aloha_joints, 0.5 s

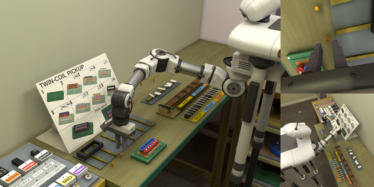R joints -15 102 -97 89 -77 84 13, 524 482 56, -1 -1 -100, 100 0 -1, 21. Torso joints 661. Base. Camera -175 1440 910, 48 -75 -45, -83 -55 3
[-0.268, 1.787, -1.698, 1.553, -1.343, 1.458, 0.221, 0.19, 0.661, 0.000, 0.000, 0.000]

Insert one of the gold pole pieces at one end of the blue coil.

[-0.269, 1.771, -1.713, 1.554, -1.362, 1.438, 0.222, 0.19, 0.661, 0.000, 0.000, 0.000]
